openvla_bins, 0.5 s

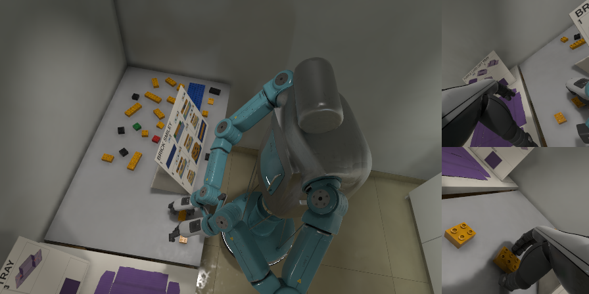R -169 289 1246, -11 55 83, -99 -14 -4, 52, tips 16 11 124, 21 78 125, 4 79 125. L -105 302 978, -10 55 83, 99 -5 15, 96, tips 15 12 123, 21 -106 124, 4 -106 125. Base. Camera 1232, 11 -55 -83

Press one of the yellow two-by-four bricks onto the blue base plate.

128 128 128 128 128 128 94 128 133 128 128 122 128 128 122 128 128 128 128 128 128 128 255 128 128 128 128 128 128 128 128 128 128 128 128
